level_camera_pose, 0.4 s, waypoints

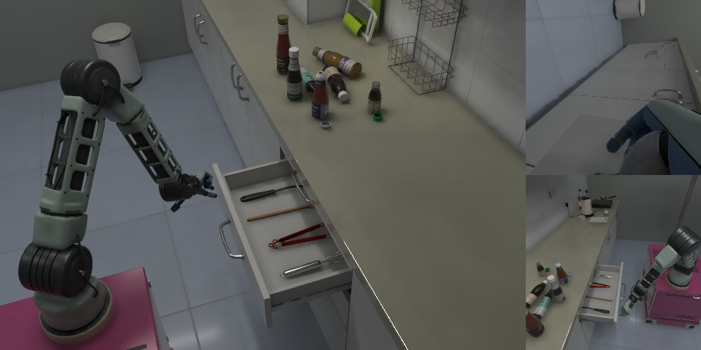R -239 1188 1286, 65 73 20, -30 0 95, 14, tips 12 21 105, 13 58 105, 6 37 62, -8 34 55, -18 32 50. Camera 1810, -4 66 75, 100 6 0
R440797571565573520470500595014t500500500i500500500m500500500r500500500l500500500

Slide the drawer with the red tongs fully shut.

R454797576564574519470501595015t499499500m500500499l500500499
